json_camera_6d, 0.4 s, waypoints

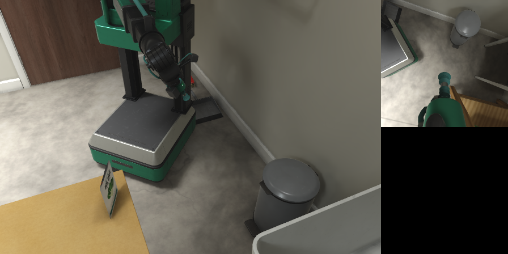R -13 -97 1042, 37 52 77, 77 28 -57, 40. Camera 1454, 0 -75 -66
{"arm": {"position": [-0.013, -0.097, 1.042], "rotation": [0.514, -0.806, 0.294, 0.772, 0.285, -0.569], "gripper": 0.040}}

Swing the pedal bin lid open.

{"arm": {"position": [0.103, -0.030, 1.095], "rotation": [0.506, -0.859, 0.082, 0.665, 0.328, -0.671], "gripper": 0.040}}
